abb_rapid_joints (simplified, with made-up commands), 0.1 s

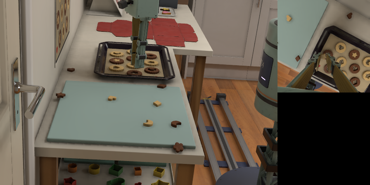R joints -6 40 128 6 12 -19, 622 72 866, -1 2 -100, 34 -94 -2, 26. Torso joints 160. Camera 685 1638 1399, -4 -92 -39, -100 2 7
MoveAbsJ [-6.3,40.4,127.5,5.5,12.5,-19.1], v10, fine, tool0;
g_MoveTo 26.0;
Set_torso [160.2];

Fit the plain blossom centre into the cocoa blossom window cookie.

MoveAbsJ [-5.1,41.7,127.1,0.7,11.3,-14.1], v200, fine, tool0;
g_MoveTo 24.0;
